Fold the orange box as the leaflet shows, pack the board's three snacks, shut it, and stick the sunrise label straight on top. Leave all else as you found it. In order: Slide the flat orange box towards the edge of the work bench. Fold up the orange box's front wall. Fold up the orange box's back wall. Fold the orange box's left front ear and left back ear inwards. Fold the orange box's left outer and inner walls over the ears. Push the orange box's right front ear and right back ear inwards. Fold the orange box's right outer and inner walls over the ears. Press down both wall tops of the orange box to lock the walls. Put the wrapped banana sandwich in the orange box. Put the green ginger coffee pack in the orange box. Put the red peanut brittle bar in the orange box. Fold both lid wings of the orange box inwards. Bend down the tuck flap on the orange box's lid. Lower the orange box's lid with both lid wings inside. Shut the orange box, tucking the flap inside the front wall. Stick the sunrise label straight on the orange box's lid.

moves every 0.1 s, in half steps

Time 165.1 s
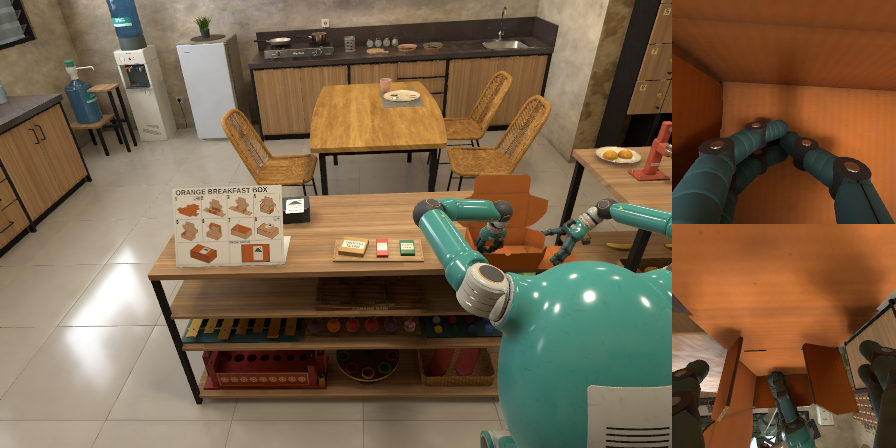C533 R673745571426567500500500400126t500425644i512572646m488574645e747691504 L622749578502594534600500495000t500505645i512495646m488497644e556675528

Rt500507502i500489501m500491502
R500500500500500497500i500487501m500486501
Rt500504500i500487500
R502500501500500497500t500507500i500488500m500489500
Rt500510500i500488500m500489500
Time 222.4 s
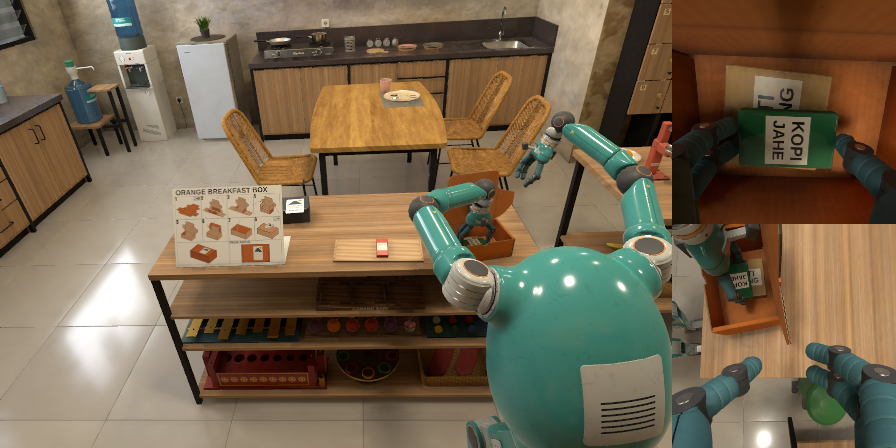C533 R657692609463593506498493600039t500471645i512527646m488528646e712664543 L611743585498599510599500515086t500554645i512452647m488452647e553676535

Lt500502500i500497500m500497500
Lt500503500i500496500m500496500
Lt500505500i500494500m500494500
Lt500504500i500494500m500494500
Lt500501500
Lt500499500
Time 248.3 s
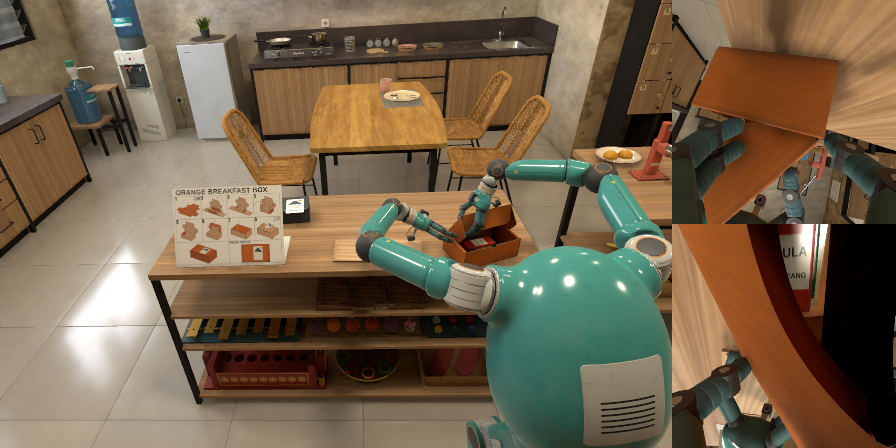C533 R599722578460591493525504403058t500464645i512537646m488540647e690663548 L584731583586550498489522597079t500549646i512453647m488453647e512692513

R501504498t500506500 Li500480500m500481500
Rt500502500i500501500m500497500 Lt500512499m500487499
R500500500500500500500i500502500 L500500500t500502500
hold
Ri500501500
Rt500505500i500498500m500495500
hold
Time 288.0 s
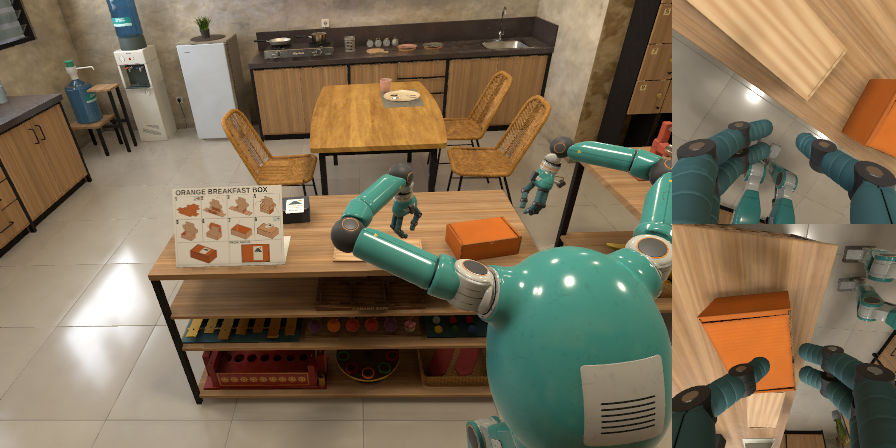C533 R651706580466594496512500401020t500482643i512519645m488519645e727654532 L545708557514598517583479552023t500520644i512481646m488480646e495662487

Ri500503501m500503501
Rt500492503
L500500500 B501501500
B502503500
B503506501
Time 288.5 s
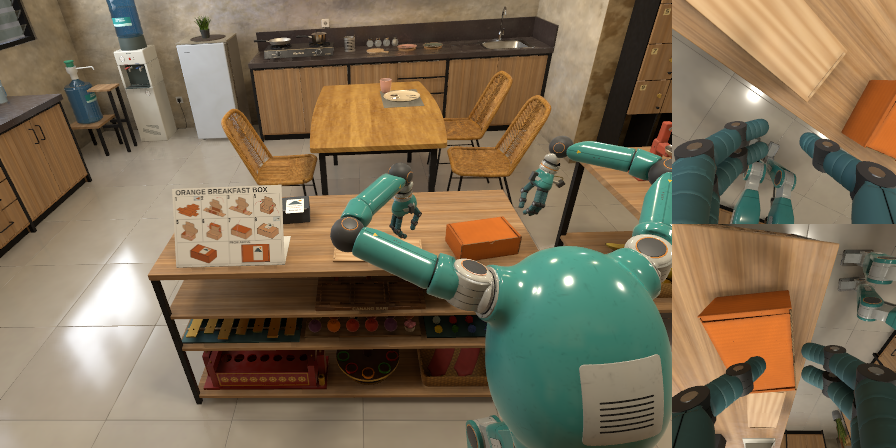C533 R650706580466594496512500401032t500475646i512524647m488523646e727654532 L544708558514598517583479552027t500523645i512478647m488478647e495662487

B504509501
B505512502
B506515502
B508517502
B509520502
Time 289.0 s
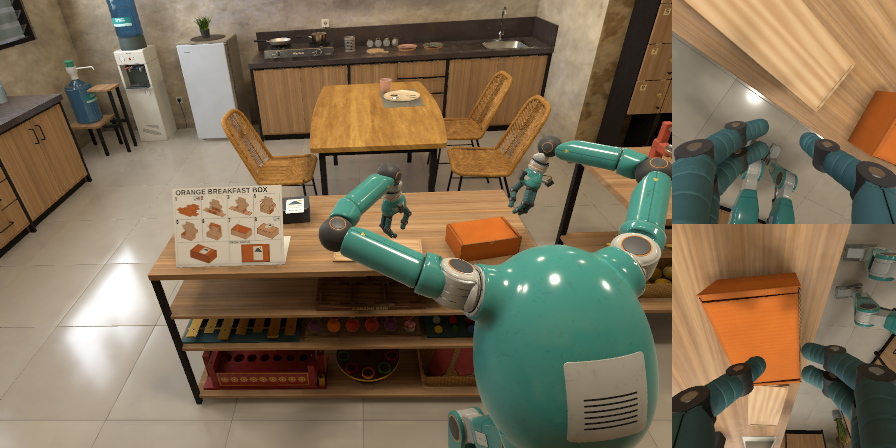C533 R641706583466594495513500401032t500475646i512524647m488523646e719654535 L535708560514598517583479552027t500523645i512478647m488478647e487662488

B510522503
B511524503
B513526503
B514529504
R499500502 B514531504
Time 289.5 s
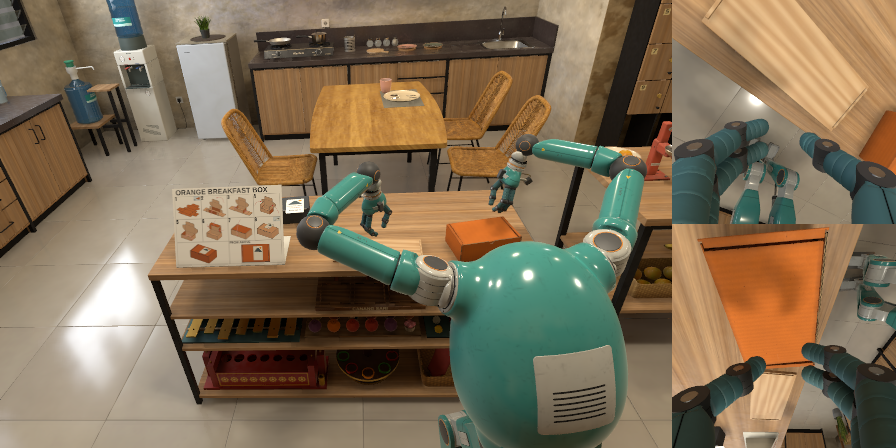C533 R624706588466594495514500401032t500475646i512524647m488523646e703654541 L518708564514598517582479554027t500523645i512478647m488478647e472662491

B514532504
B515533504
B516535504
B517536504
B517537505
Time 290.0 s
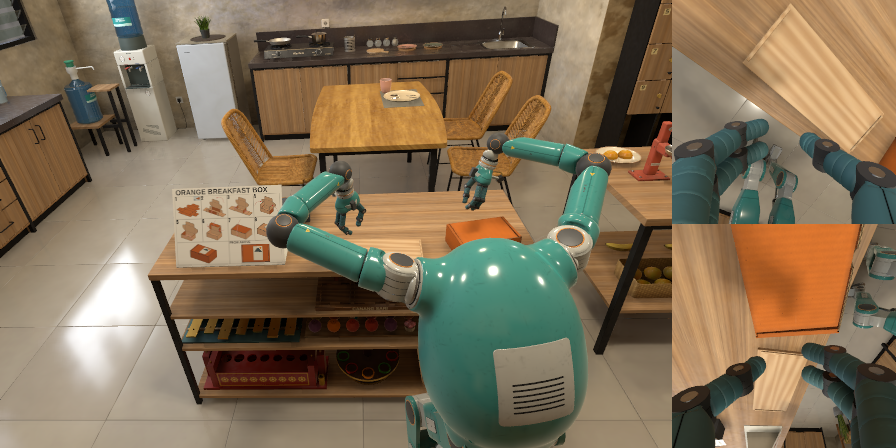C533 R602706594466594494516500401032t500475646i512524647m488523646e682654548 L496708568514598517581479555027t500523645i512478647m488478647e452662495

B518538505
B518539505
B518539505
B518539505
B518540505
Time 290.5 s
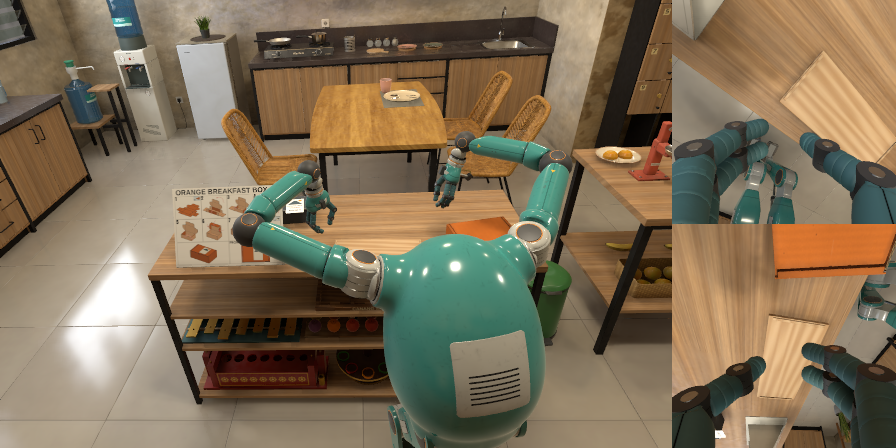C533 R576706601466594494518500402032t500475646i512524647m488523646e657654556 L471708573513598518580479556027t500523645i512478647m488478647e428662499

B518540505
B518539505
B518538505
B517537504
B517536504
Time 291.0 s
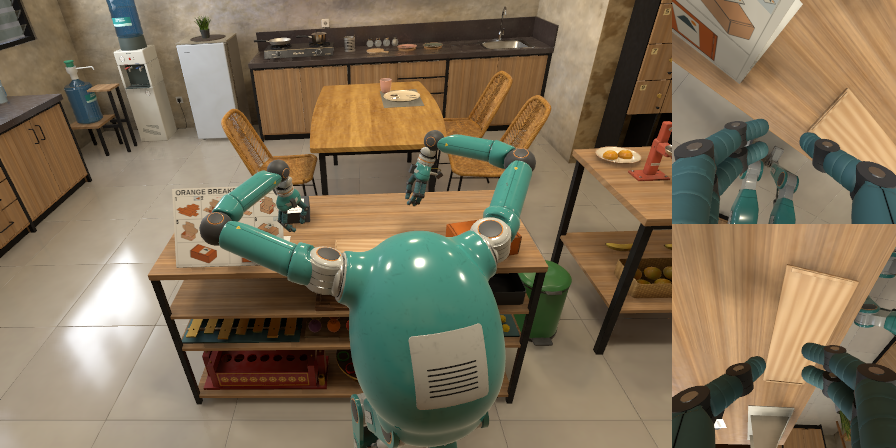C533 R551706607466594493519500402032t500475646i512524647m488523646e633654564 L446708577513598518579479558027t500523645i512478647m488478647e405662502

B516535504
B516534505
B515533504
B514531504
B513529504
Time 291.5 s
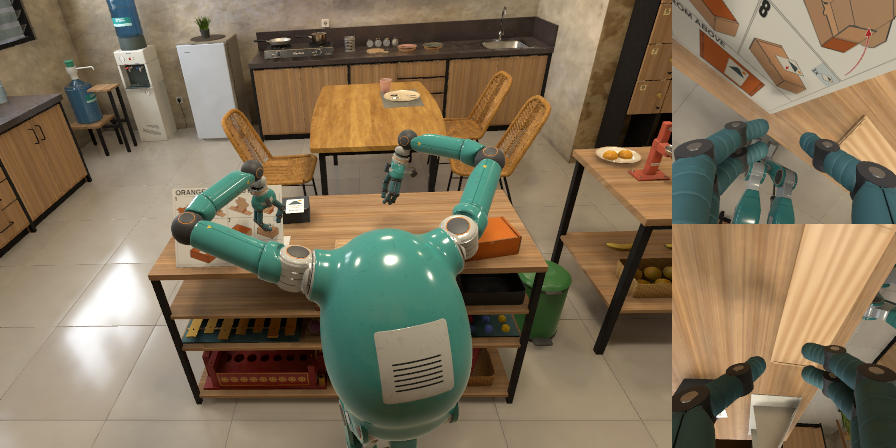C533 R529706612467594493521500402032t500475646i512524647m488523646e611654570 L425708580513598518578479559027t500523645i512478647m488478647e384662505

B512527504
B512525503
B511523502
B509520502
B508517502
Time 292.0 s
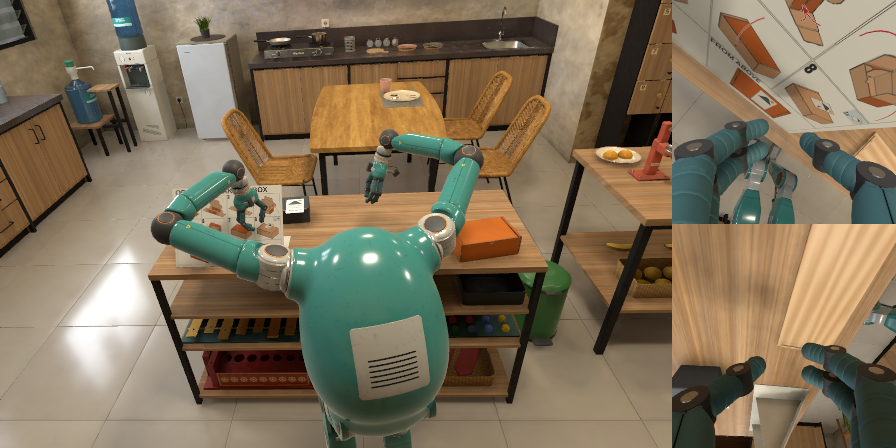C533 R514706615467594492522500402032t500475646i512524647m488523646e596654574 L410708582513598518577479560027t500523645i512478647m488478647e370662506

B507515502
B506513502
B505510501
B503507501
B502504501
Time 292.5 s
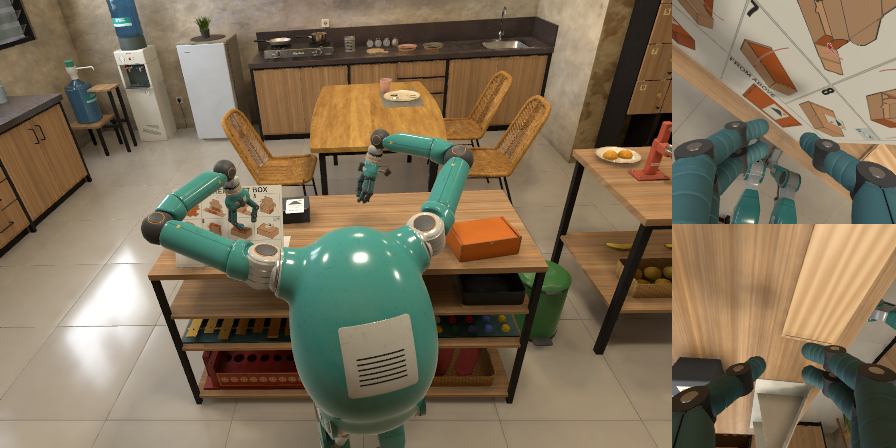C533 R507706616467594492522500403032t500475646i512524647m488523646e588654576 L404708583512598518577479560027t500523645i512478647m488478647e362662507

hold
hold
hold
hold
hold
R453508510521500499500
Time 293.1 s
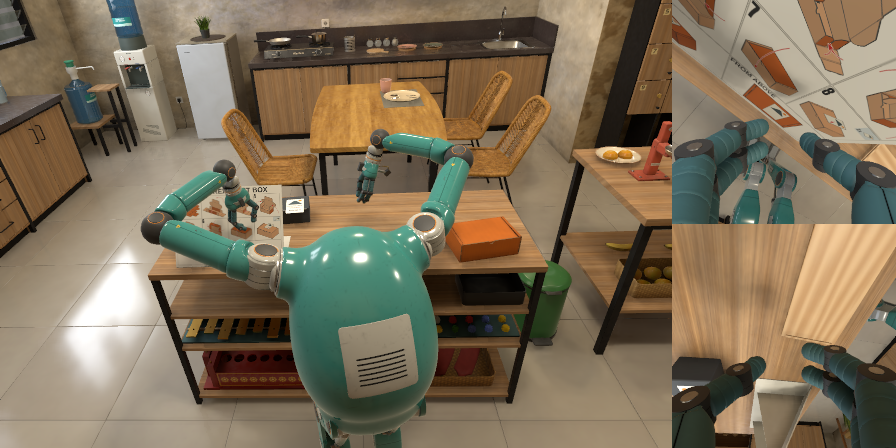C533 R507706616467594492523500403032t500475646i512524647m488523646e588654577 L404708583512598518577479560027t500523645i512478647m488478647e362662507

R404516522541498498500
R384518524548498498500
R385518526548498498500
R387518526550498500500
R387518526551498498500e403484516
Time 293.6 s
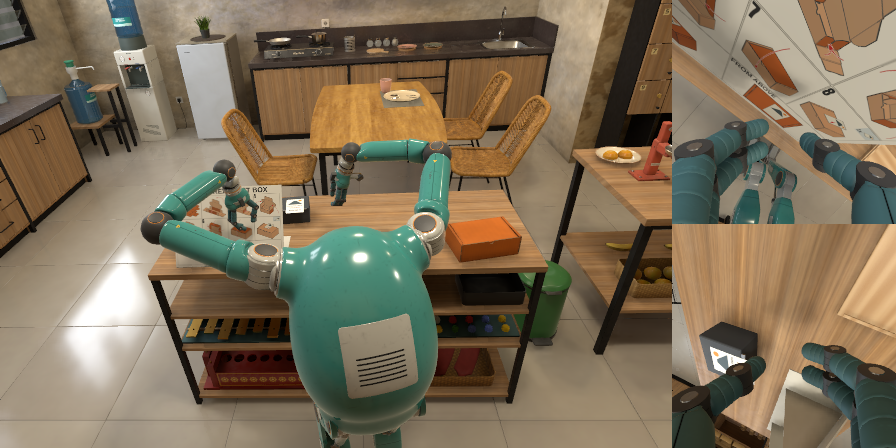C533 R482710623468591526525535410032t500475646i512524647m488524646e569652583 L404708583512598518577479560027t500523645i512478647m488478647e362662507

R386518525551498498500
R386518525550498500500
R386520528550498500500
R393518526547498500500
R433510515531500500500
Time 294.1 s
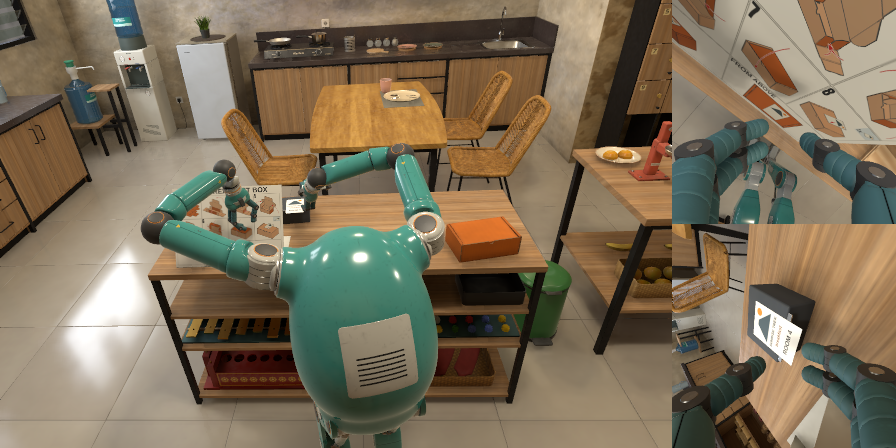C533 R448715631468568566527573438032t500475646i512524647m488524646e539654585 L404708583512598518577479560027t500523645i512478647m488478647e362662507

R478504505e473502495
hold
hold
hold
hold
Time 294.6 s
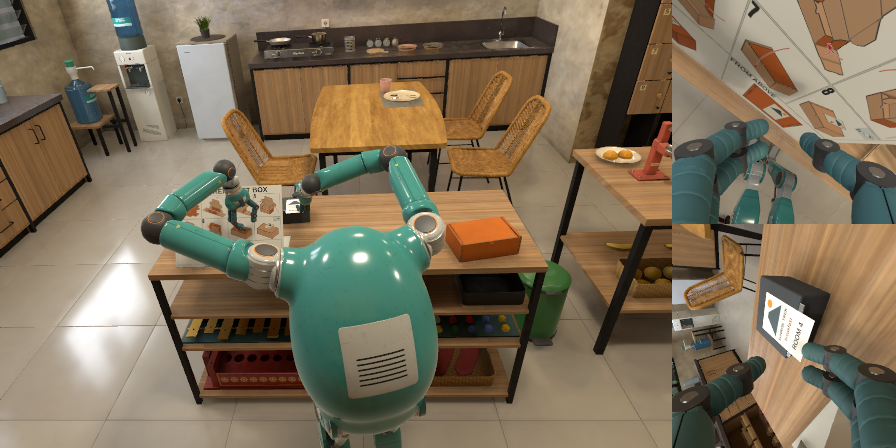C533 R445715632468564569527577442032t500475646i512524647m488524646e536654585 L404708583512598518577479560027t500523645i512478647m488478647e362662507

hold
R502500501
hold
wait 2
R493524512500498500500t500501500i500499500 L509498492
R485550521 L520496483
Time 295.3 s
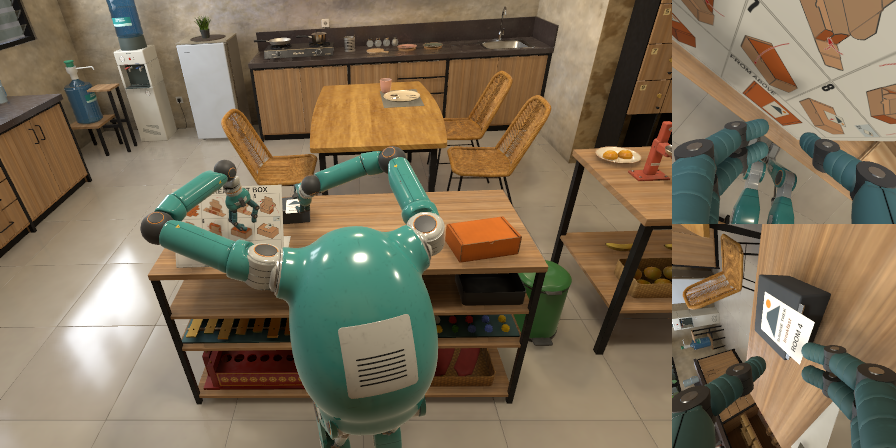C533 R444719633467564569528576442031t500475646i512524647m488524646e535656585 L405708581512598518577479560027t500523645i512478647m488478647e362662507

R482562524500496500500t500504499i500496499m500497499 L524494481
R481556523t500503500i500497500m500497500 L522492482
R485546521t500505498i500496499m500496499 L524494481
R488534521500498500500t500512496i500491497m500491498e482524500 L522494479
R491522524t500503500i500496500m500496500e488514498 L522494479
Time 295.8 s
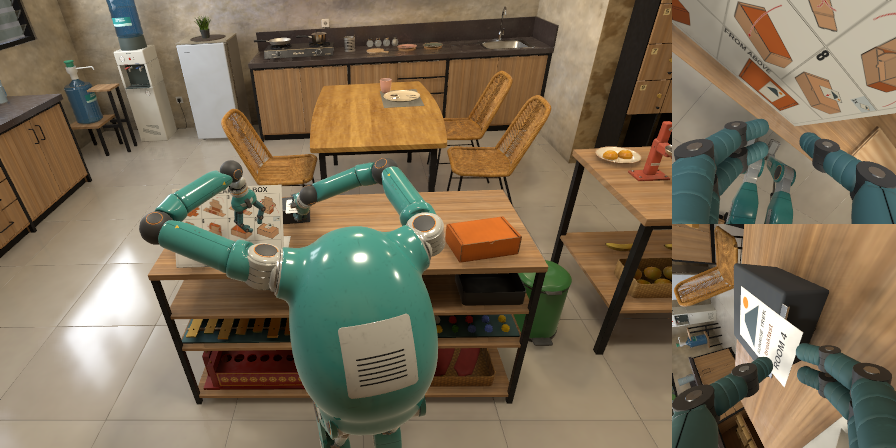C533 R440731639466565568529576442021t500481644i512519646m488519646e529666586 L411706577512598518577479560027t500523645i512478647m488478647e362661506

R492512519t500503500i500497500m500498500 L522494482
R495506512t500497503i500501502m500501502 L513496490
Rt500501502i500497501m500497501
Rt500502501
Rt500505500i500495500m500495500
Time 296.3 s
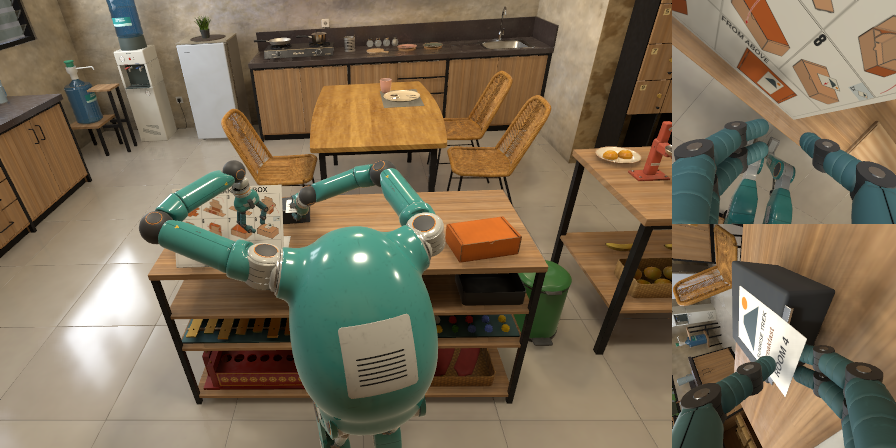C533 R439733642466565568529576442014t500484646i512515647m488515647e528668586 L414705574512598518577479560027t500523645i512478647m488478647e362660506

Rt500505500i500495500m500495500
Rt500505500i500495500m500495500
Rt500505500i500495500m500495500
Rt500505500i500495500m500495500
Rt500505500i500495500m500495500
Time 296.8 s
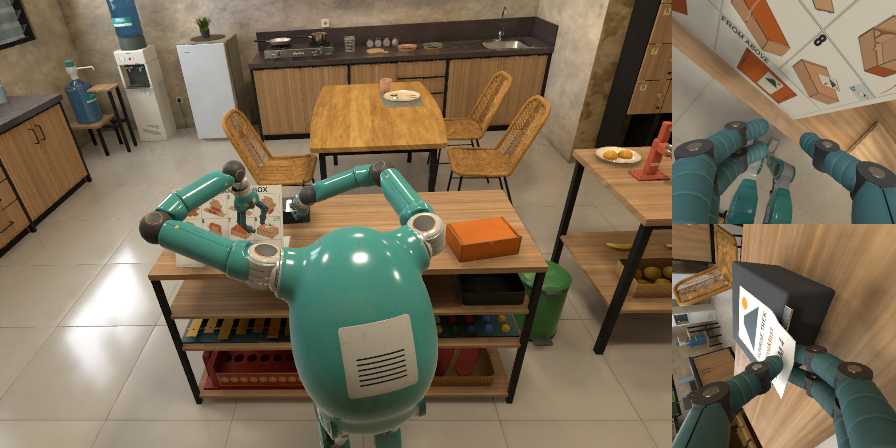C533 R439733642466565568529576442001t500491646i512509647m488509647e528668586 L414705574512598518577479560027t500523645i512478647m488478647e362660506

Rt500504498i500496498m500497499
Rt500515492i500488494m500489495
Rt500524485i500480489m500482490
Rt500527483i500478488m500480489
hold
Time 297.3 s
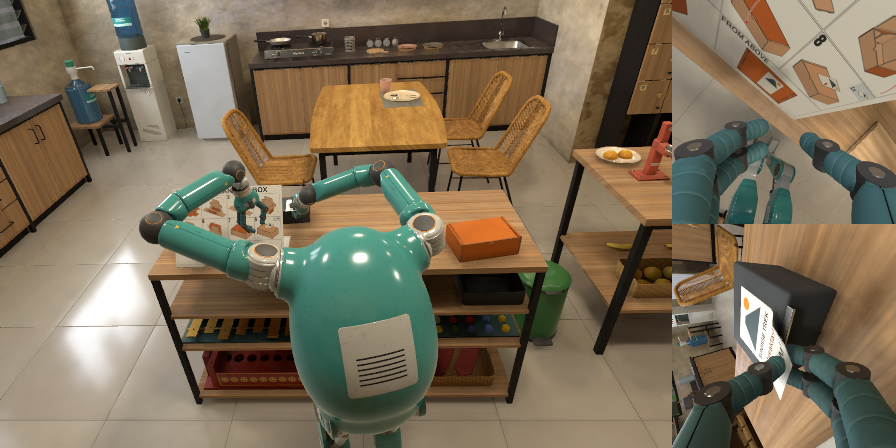C533 R439732642466564569529577442000t500494644i512507646m488505645e528668586 L414705574512598518577479560027t500523645i512478647m488478647e362660506

R501502498500500500500
hold
hold
R501498498
R501482496
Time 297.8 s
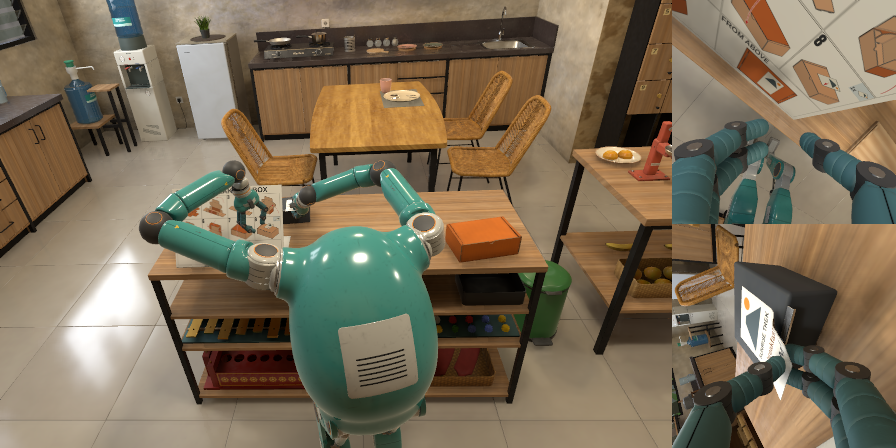C533 R439732642466564569529577443000t500494644i512507646m488505645e528668586 L414705574512598518577479560027t500523645i512478647m488478647e362660506

R502464491
R506452487
R507446488
R508438484e517456496
R512434476500498500500e523448491
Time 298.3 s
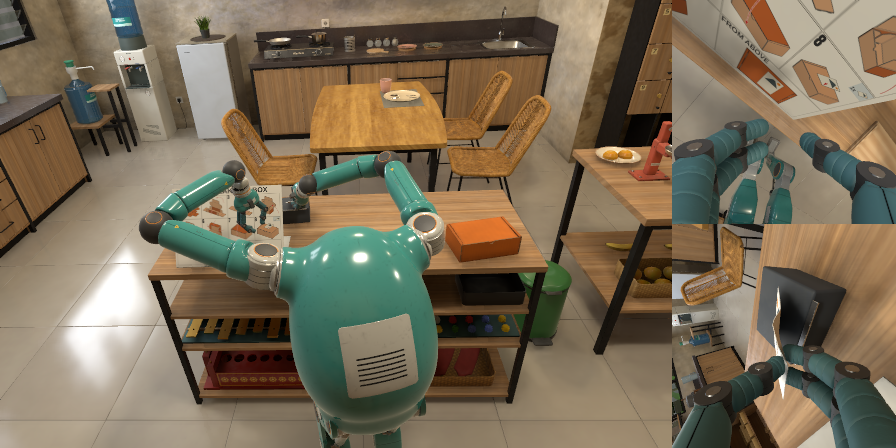C533 R441720639466564569529577443000t500494644i512506646m488505645e532660585 L414705574512598518577479560027t500523645i512478647m488478647e362660505

R518438468503492500500
R526452462506482499500
R534462458508470499500
R541476454511462499500
R542486449513458500500
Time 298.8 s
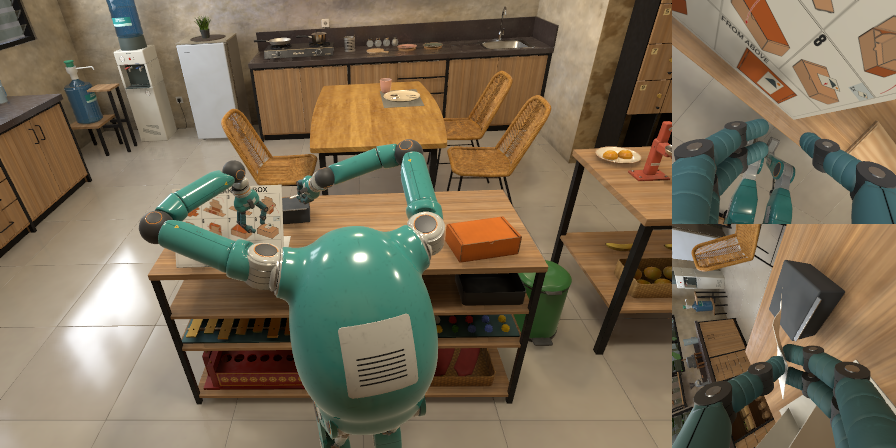C533 R449707626450559563542581458000t500494644i512506646m488505645e548650585 L414705574512598518577479560027t500523645i512478647m488478647e362660505

R543490448513454500500e594492493
R545490446516452500500e592492486
R542488449513456500500
R526494469507474501500
hold
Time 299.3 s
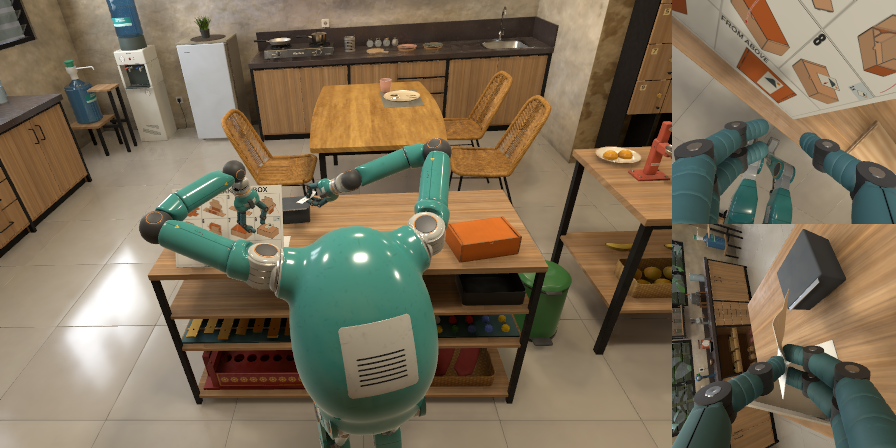C533 R459704614430553549551584483000t500494644i512506646m488505645e571649581 L414705574512598518577479560027t500523645i512478647m488478647e362660505

hold
hold
hold
B500498499
B499496498
